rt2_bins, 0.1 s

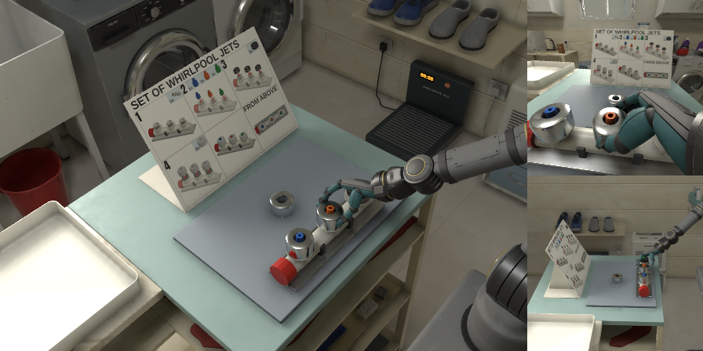R 458 -5 938, 19 66 -73, 96 -27 2, 51, tips 14 11 105, 18 75 107, 2 74 105. Base. Camera -15 642 1849, 51 -49 -70, -73 -68 -6

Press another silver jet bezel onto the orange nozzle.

0 128 128 129 128 128 128 104 127 117 130 128 134 128 128 133 128 128 128 128
